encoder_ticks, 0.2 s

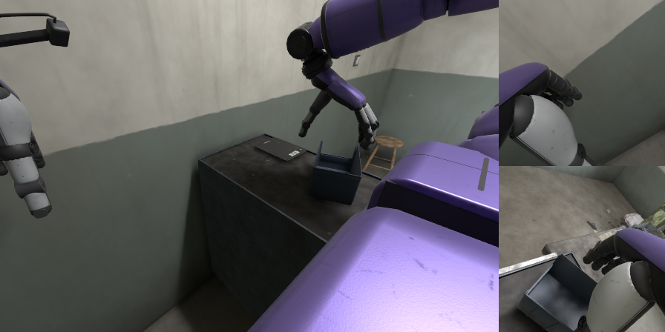R joints 4 132 -7 107 115 -104 157, 442 -795 186, 4 -1 -100, -84 -54 -3, 168, tips 26 -25 213, 37 188 215, 7 189 216, -22 189 210, -49 186 176. L joints 118 18 -81 107 79 -98 87, 663 -3 256, 0 0 -100, -100 0 0, 168, tips 26 19 216, 37 -182 218, 7 -183 219, -22 -184 213, -49 -181 180. Torso joints 398. Camera 125 -63 497, 61 -60 -51, -69 -72 1
2097,3555,1964,3269,3353,863,3834,168,26,-25,213,37,188,215,7,189,216,-22,189,210,-49,186,176,3395,2257,1128,3265,2948,930,3035,168,26,19,216,37,-182,218,7,-183,219,-22,-184,213,-49,-181,180,398

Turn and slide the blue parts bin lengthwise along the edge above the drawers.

2094,3594,1920,3271,3408,869,3857,168,27,-25,213,37,188,215,7,189,216,-22,190,210,-49,186,176,3395,2258,1127,3266,2946,930,3036,168,26,19,216,37,-182,218,7,-183,219,-22,-184,213,-49,-181,180,397
